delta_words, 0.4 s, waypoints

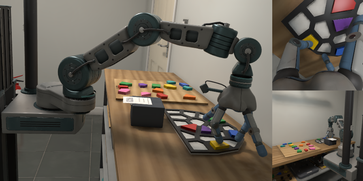R 308 321 743, -1 100 0, 94 1 35, 48, tips 0 -33 157, 124 0 138, 0 34 157, -124 0 138. Base. Camera 359, 2 26 97, 100 -9 0

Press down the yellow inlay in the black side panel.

R left 4 up 41 away 39 cw 1 tipright 2 close 27t500513500i499500500m500487500r500500501 B500500500
